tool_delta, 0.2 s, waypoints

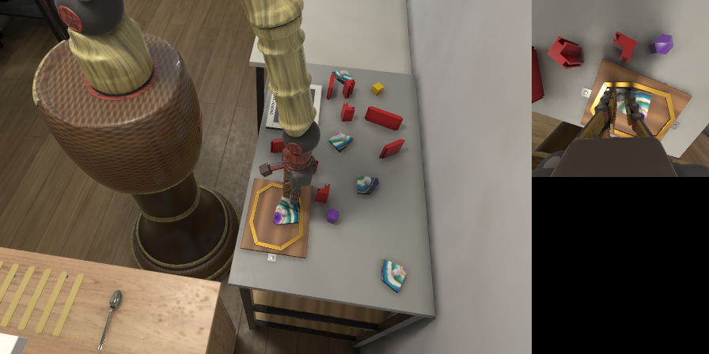R 79 894 472, 0 100 0, 28 0 -96, 15. Base. Camera 1792, 0 86 51, 100 0 0

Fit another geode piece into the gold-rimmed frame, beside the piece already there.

R499501504500500500485
